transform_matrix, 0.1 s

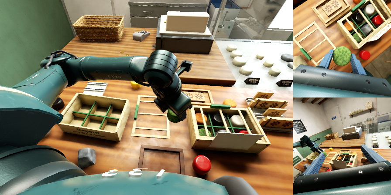R 379 -344 1208, 63 78 -7, 77 -63 -5, 110. L 399 102 1037, 35 -17 -92, -44 -90 0, 51. Base. Head 30 46. Camera 99 40 1399, 60 35 -72, 50 -87 0
right matrix: 0.081 0.774 0.628 0.379 0.023 -0.631 0.775 -0.344 0.996 -0.048 -0.069 1.208; gripper: 0.110
left matrix: 0.829 -0.440 0.346 0.399 -0.404 -0.898 -0.173 0.102 0.386 0.004 -0.922 1.037; gripper: 0.051
base: 0.000 0.000 0.000
head: 0.522 0.802

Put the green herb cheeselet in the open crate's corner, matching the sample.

right matrix: 0.081 0.774 0.628 0.379 0.024 -0.632 0.775 -0.344 0.996 -0.048 -0.070 1.208
left matrix: 0.830 -0.438 0.345 0.396 -0.404 -0.899 -0.170 0.156 0.384 0.001 -0.923 1.026; gripper: 0.049
